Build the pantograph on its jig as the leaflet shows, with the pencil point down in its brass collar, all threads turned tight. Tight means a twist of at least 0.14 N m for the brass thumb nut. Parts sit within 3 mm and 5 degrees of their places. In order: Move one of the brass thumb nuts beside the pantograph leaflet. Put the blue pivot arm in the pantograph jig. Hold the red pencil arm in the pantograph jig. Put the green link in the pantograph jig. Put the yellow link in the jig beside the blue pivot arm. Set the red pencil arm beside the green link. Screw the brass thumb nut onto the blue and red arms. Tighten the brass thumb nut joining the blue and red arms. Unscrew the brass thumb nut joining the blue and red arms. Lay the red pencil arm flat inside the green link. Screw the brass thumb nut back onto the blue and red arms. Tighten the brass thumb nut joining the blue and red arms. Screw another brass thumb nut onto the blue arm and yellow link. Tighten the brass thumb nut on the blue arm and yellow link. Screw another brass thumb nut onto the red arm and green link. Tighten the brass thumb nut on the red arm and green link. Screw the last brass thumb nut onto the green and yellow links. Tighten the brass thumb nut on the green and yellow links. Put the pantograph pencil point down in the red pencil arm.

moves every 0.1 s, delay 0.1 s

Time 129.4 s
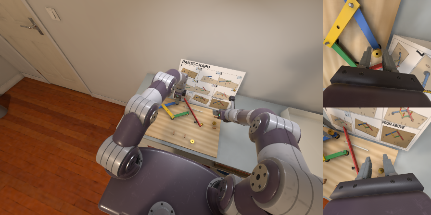C557 R587681360487579560598501519034e574582284 L527697395500600501540499592033e502600344 E519557

L499499499501556500500
L500498499500556500500
L500499499500556500500
L499499499500553500500
L499499499500538500500
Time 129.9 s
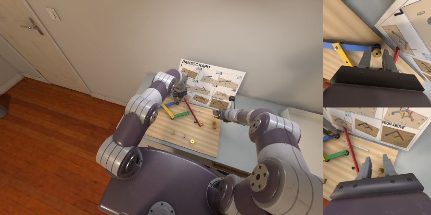C557 R587681360487579560598501519034e574582284 L527697396499600501599501515033e502600344 E519557

L499499499500521500467
hold
L499499499500502499500
hold
hold
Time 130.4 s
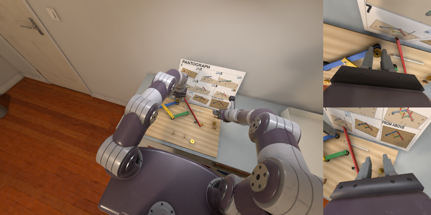C557 R587681360487579560598501519034e574582284 L527697395499600501597501477025e502600344 E519557

hold
L499499499500477500500
L499499499500455500500
L500499499500445500500
L500499499500444500500
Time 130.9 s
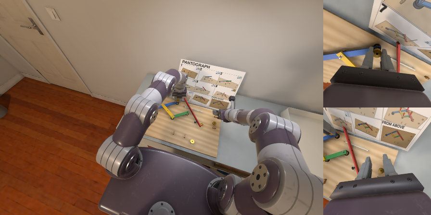C557 R587681360487579560598501519034e574582284 L527697395500600501600500508024e502600344 E519557

L500499499500444500500
L499499499500444500500
L499499499500444500500
L499499499500444500500
L500499499500444500500
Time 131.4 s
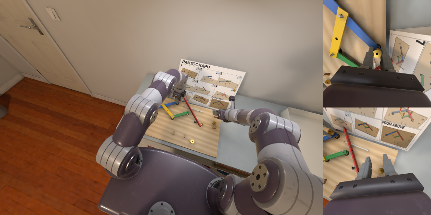C557 R587681360487579560598501519034e574582284 L527697395499600502546499589023e502600343 E519557

L500499499500444500500
L500499499500444499500
L499499499500444499500
L499499499500444499500
L499499499500444500500
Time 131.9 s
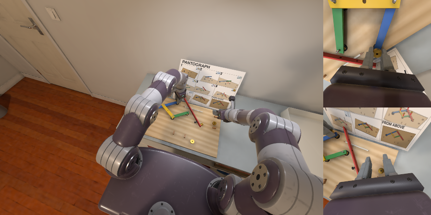C557 R587681360487579560598501519034e574582284 L527697395499600502449498586023e502600343 E519557

L499499499500444500500
L500499499500444499500
L499499499500443499500
L499499499500443499500
L499499500500444499500
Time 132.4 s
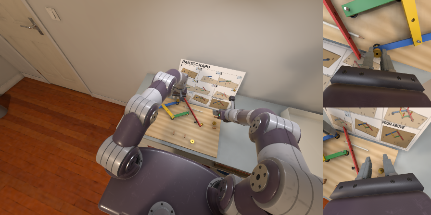C557 R587681360487579560598501519034e574582284 L527697395499600502400499502023e502600343 E519557

L500499500500444500500
L500499499500444500500
L500499499500444499500
L499499499500444499500
L499499499500444500500
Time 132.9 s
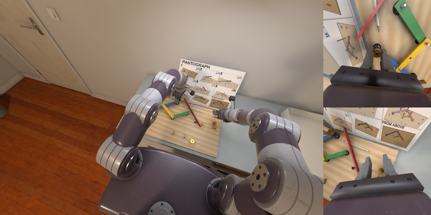C557 R587681360487579560598501519034e574582284 L527697395499600501445501416023e502600343 E519557

L499499499500444500500
L499499499500444500500
L499499499500444500500
L499499499500447500500
L499499499500462500500
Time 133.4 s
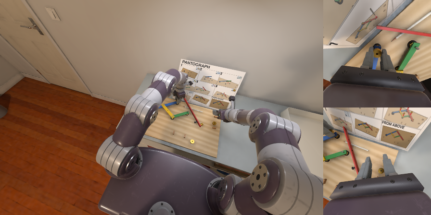C557 R587681360487579560598501519034e574582284 L527697395499600501542501409023e502600344 E519557

L499499499500479500510
L499499499500492500500
hold
L500499499501500500500
L500499499501504500500
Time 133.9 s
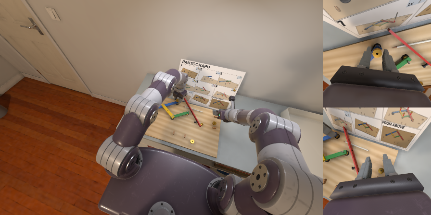C557 R587681360487579560598501519034e574582284 L527697395499600501573501431033e502600344 E519557

L500499499500522500500
L499499499500543500500
L499499499500554500500
L499499500500556500500
L499499499500556500500
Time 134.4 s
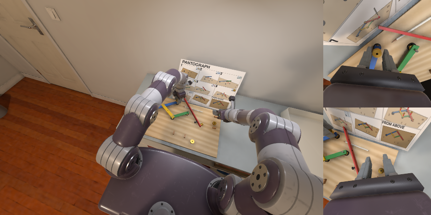C557 R587681360487579560598501519034e574582284 L527697395499600502530502405033e502600343 E519557

L499499499500556500500
L500499499500556500500
L500499499500556500500
L499499499500556500500
L499499499500556500500
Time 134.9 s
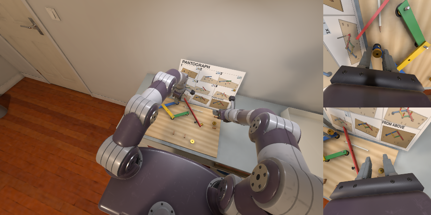C557 R587681360487579560598501519034e574582284 L527697395499600502435501424033e502600343 E519557

L499499499500556500500
L499499499500556500500
L499499499500556500500
L499499499500556500500
L500499499500556500500
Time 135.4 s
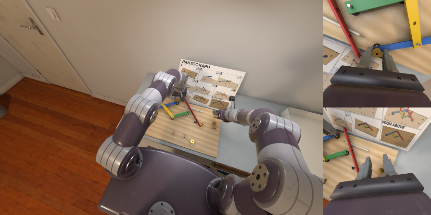C557 R587681360487579560598501519034e574582284 L527697395499600502401499516033e502600343 E519557

L500499499500556500500
L499499499500556500500
L499499500500556500500
L499499499501556500500
L499499499501556500500
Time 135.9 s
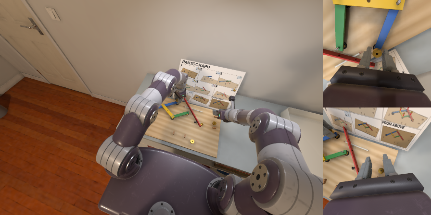C557 R587681360487579560598501519034e574582284 L527697395499600501461499592033e502600344 E519557

L499499499500556500500
L499499499500556500500
L500499499500556500500
L500499499501556500500
L499499499501556500500
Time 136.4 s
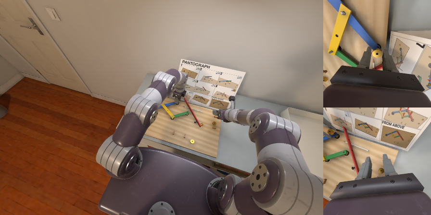C557 R587681360487579560598501519034e574582284 L527697395499600501558499582033e502600344 E519557

L499498500500556500500
L499499499500556500500
L499500499500553500500
L500499499500538500500
L500499499500520500467
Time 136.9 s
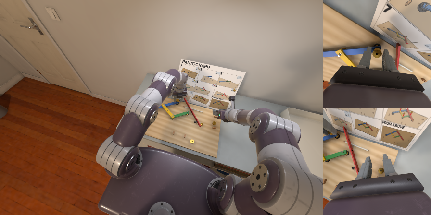C557 R587681360487579560598501519034e574582284 L527697395499600501600501495033e502600343 E519557

L499499499501508499500
L499499499
L499499499500500500500
hold
hold
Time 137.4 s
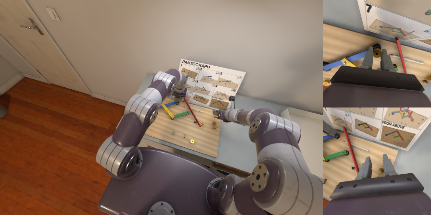C557 R587681360487579560598501519034e574582284 L527697395500600502597501477024e502600343 E519557

L499499500500478500500
L499499500500455500500
L499499499500445500500
L500499499500444500500
L500499499500444500500
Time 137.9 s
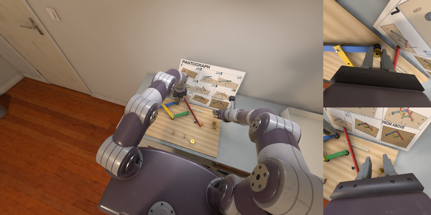C557 R587681360487579560598501519034e574582284 L527697396499600502596500527023e502600344 E519557

L500499499500444500500
L499499499500444500500
L499499499500444500500
L499499499500444499500
L499499499500444499500
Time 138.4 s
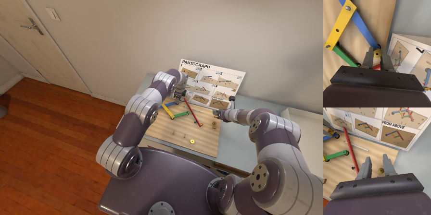C557 R587681360487579560598501519034e574582284 L527697396499600502528499596023e502600343 E519557

L500499499500444500500
L500499499500444500500
L500499499500443500500
L499499499500443500500
L499499499500444499500
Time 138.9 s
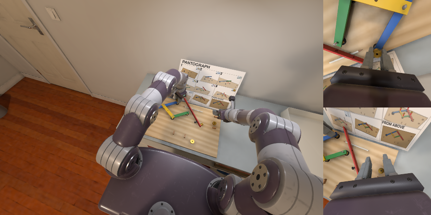C557 R587681360487579560598501519034e574582284 L527697396499600502433498574023e502600343 E519557

L499499499500444499500
L499499499500444500500
L499499499500444500500
L499499499500444499500
L499499499500444499500
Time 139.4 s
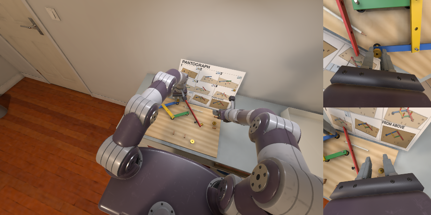C557 R587681360487579560598501519034e574582284 L527697395499600502402499482023e502600343 E519557

L499499499500444500500
L499499499500444500500
L499499499500444500500
L499499499500444500500
L499499499500444500500
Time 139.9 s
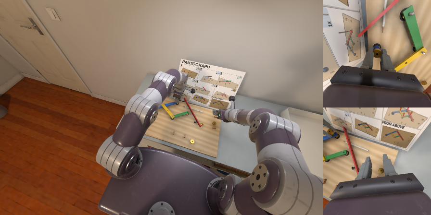C557 R587681360487579560598501519034e574582284 L527697395499600501463501407023e502600343 E519557

L499499499500444500500
L499499499500444500500
L500499499501447500500
L500499499501462500500
L499499499500480500500
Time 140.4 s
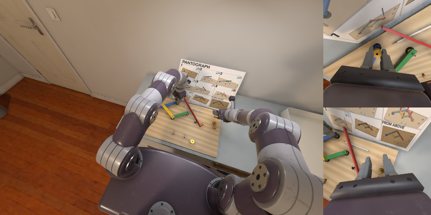C557 R587681360487579560598501519034e574582284 L527697395499600501559502419023e502600343 E519557

L499499499500492500500
hold
hold
hold
L499498499
L499497499
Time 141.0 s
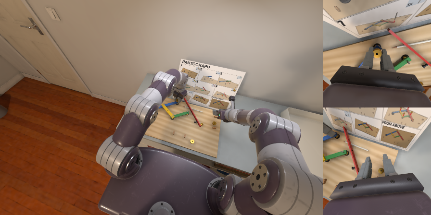C557 R587681360487579560598501519034e574582284 L527697395499600502573502431023e502600343 E519557

L499496500
hold
L500497499
hold
hold
